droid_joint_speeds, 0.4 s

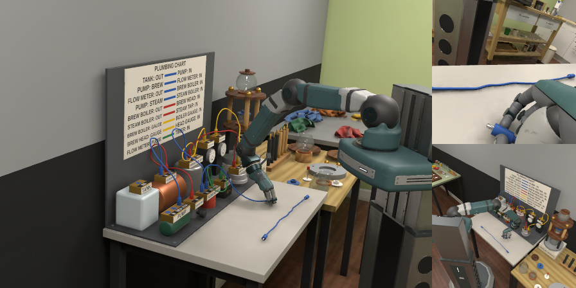R joints 64 83 63 76 -147, 220 -404 4, -36 -1 -93, 0 100 -1, 1, tips 17 34 106, 20 56 108, 7 44 65. Torso joints 779. Base. Camera 965 1376 777, -26 -93 -27, -97 25 6

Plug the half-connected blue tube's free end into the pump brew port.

[-0.21, -0.61, 0.88, -0.69, 0.24, 1.00, 0.004, 0.015, -0.008, 0.004, -0.013, -0.010, 0.000, 0.000, -0.002, 0.000, 0.000, 0.000, 0.000]
